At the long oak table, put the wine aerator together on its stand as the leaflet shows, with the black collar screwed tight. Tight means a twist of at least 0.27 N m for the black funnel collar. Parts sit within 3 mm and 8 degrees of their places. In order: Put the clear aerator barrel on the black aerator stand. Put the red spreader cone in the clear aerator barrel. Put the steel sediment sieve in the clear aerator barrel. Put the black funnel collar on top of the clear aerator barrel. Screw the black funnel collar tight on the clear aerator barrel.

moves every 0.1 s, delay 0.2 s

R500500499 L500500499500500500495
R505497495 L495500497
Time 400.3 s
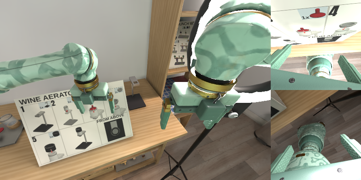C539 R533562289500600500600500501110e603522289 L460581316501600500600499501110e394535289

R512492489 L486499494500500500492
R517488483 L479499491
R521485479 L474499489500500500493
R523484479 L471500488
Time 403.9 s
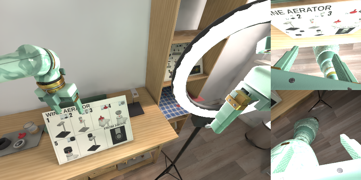C539 R555548278500600501600500501110e622520271 L433582315501600500600499501079e375532272

B500504500
B500511501
B500518503
B499526504
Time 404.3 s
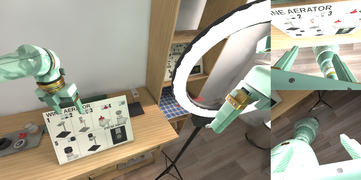C539 R555548278500600501600500501110e622520272 L432582315501600500600499501079e374532272

B499533504
B499538504
B499543505
B499547506
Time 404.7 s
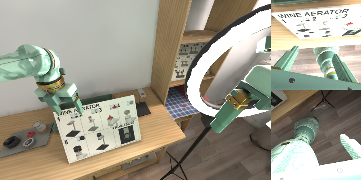C539 R555548278500600501600500501110e622520272 L432582315501600500600499501079e374532272

B499551506
L498500499 B499552506
B499552506
B499551506
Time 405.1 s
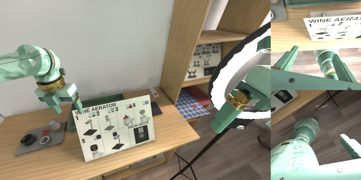C539 R555548278500600501600500501110e625520271 L432582315501600500600499501079e378532272

B499549506
B499546506
B499542505
B499537504
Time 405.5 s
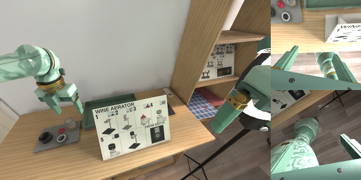C539 R555548278500600501600500501110e625520271 L433582315501600500600499501079e377532272

B499530504
B500523503
B500516502
B500508501
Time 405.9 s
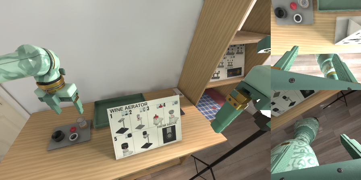C539 R555548278500600501600500501110e624520271 L433582315501600500600499501079e377532272

hold
hold
hold
hold
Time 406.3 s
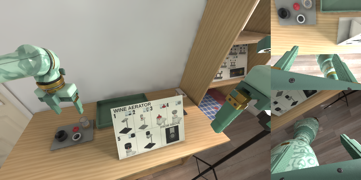C539 R555548278500600501600500501110e622520272 L432582315501600500600499501079e375532272

L498501501
L496509505
L494520511
L489531519
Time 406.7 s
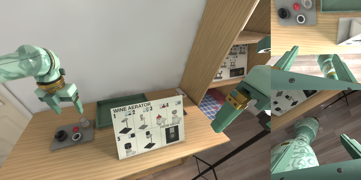C539 R555548278500600501600500501110e622520272 L432582316501600500600499501079e375532272

L485539525
L483544527
L483545527
L483545527501500501500
